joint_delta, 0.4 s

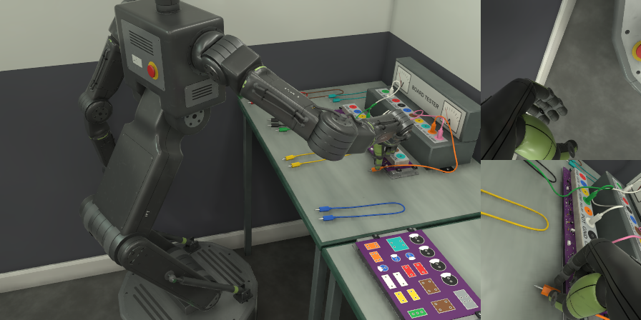R joints 24 71 -39 85 102 -47 -52, 447 -417 828, 1 -1 -100, 72 70 0, 1, tips 15 35 124, 16 59 126, 7 43 74, -10 40 66, -21 39 60. L joints -33 11 -1 44 9 -29 37, -161 303 439, -69 -32 -65, -40 -59 71, 36, tips 15 -21 124, 21 -72 126, 4 -73 125, -12 -73 122, -27 -75 109. Torso joints 446. Base. Camera -649 -1121 1668, 52 65 -55, 77 -63 -1

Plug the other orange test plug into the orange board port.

R500497501496500499497499t500500500i500500500m500500500r500500500l500500500 L500500500500500500500501t500500500i500500500m500499500r500500500l500499500 B500500500
